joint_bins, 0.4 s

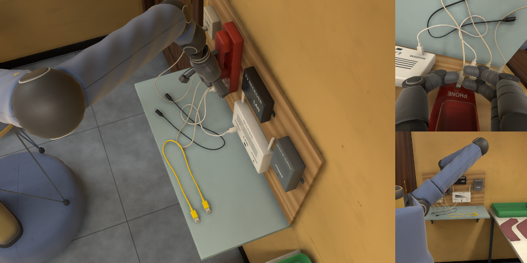R joints 6 126 -15 119 -53 13 51, 586 -679 158, 30 -11 -95, 32 95 0, 6, tips 0 -15 159, 15 13 160, -15 13 160. Torso joints 567. Base. Camera -101 -1177 1238, 41 34 -85, 64 -77 0

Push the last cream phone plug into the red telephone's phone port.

137 129 123 136 126 127 131 0 128 127 129 128 129 129 128 128 128 128 128 128 128
